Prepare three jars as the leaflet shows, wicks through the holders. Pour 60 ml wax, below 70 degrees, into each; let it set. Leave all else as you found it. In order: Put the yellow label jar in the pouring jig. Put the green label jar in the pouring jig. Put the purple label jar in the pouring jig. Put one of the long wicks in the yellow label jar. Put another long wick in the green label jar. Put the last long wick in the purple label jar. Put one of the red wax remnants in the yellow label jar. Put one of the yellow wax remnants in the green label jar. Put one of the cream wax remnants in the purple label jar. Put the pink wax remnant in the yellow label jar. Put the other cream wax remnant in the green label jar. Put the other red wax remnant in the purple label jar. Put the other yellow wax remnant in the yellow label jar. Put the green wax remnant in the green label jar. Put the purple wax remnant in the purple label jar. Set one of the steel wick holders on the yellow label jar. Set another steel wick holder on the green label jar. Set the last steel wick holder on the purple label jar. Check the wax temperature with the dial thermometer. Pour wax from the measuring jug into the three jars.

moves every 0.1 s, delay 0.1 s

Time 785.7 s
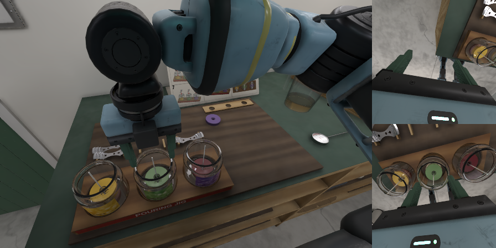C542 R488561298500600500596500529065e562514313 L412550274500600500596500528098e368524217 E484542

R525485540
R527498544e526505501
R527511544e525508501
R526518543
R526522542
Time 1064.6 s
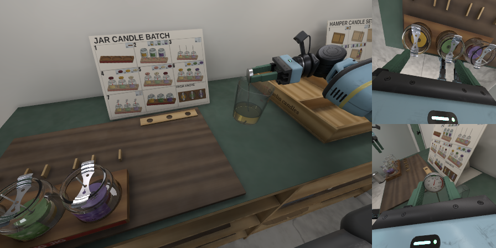C543 R554557372403525509509500600047e620559293 L409555275500600500596500527108e364529218 E484542

hold
hold
hold
hold
hold
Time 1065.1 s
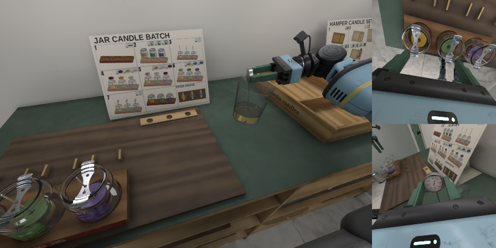C543 R554557372403525509509500600047e620559293 L409555275500600500596500527108e364529218 E484542

hold
hold
hold
hold
hold
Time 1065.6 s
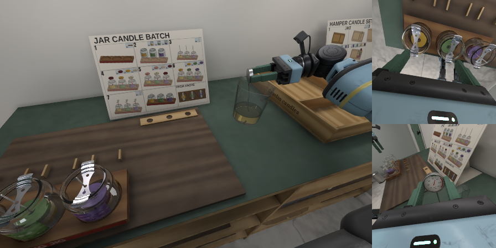C543 R554557372403525509509500600047e620559293 L409555275500600500596500527108e364529218 E484542

hold
hold
hold
hold
hold
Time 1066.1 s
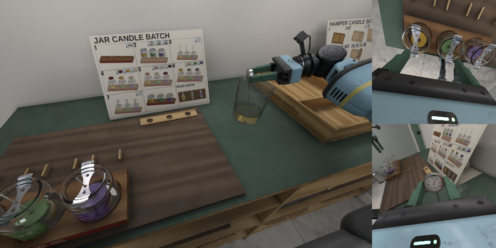C543 R554557372403525509509500600047e620559293 L409555275500600500596500527108e364529218 E484542

hold
hold
hold
hold
hold
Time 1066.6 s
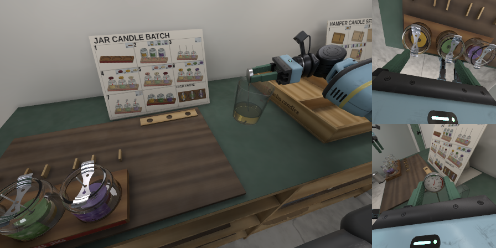C543 R554557372403525509509500600047e620559293 L409555275500600500596500527108e364529218 E484542

hold
hold
hold
hold
hold
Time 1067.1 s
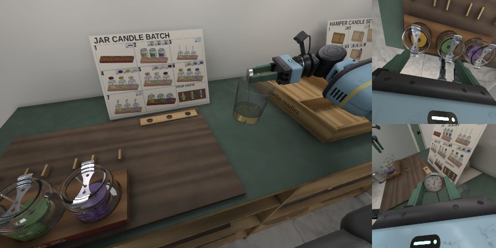C543 R554557372403525509509500600047e620559293 L409555275500600500596500527108e364529218 E484542

hold
hold
hold
hold
hold
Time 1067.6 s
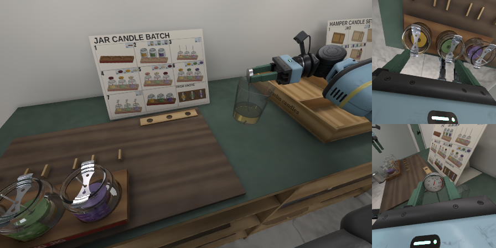C543 R554557372403525509509500600047e620559293 L409555275500600500596500527108e364529218 E484542

hold
hold
hold
hold
hold
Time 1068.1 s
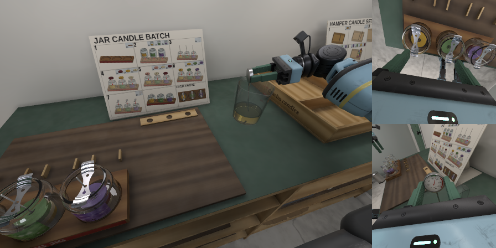C543 R554557372403525509509500600047e620559293 L409555275500600500596500527108e364529218 E484542

hold
hold
hold
hold
hold
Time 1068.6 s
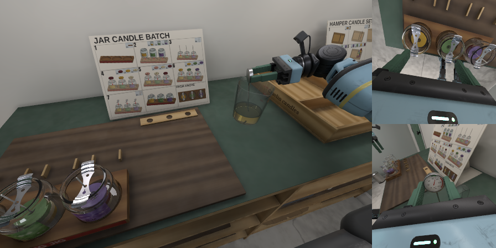C543 R554557372403525509509500600047e620559293 L409555275500600500596500527108e364529218 E484542

hold
hold
hold
hold
hold
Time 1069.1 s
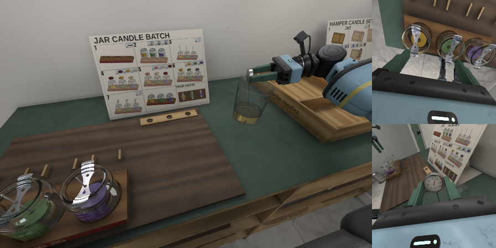C543 R554557372403525509509500600047e620559293 L409555275500600500596500527108e364529218 E484542

hold
hold
hold
hold
hold
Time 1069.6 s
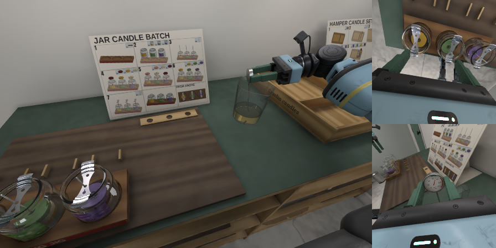C543 R554557372403525509509500600047e620559293 L409555275500600500596500527108e364529218 E484542

hold
hold
hold
hold
hold
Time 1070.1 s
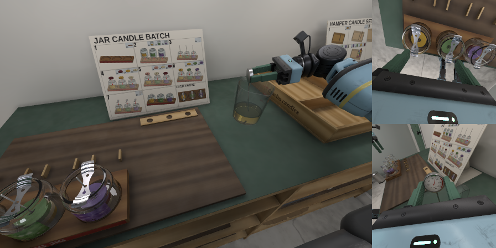C543 R554557372403525509509500600047e620559293 L409555275500600500596500527108e364529218 E484542

hold
hold
hold
hold
hold
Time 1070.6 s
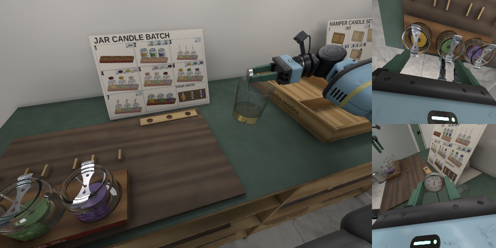C543 R554557372403525509509500600047e620559293 L409555275500600500596500527108e364529218 E484542

hold
hold
hold
hold
hold
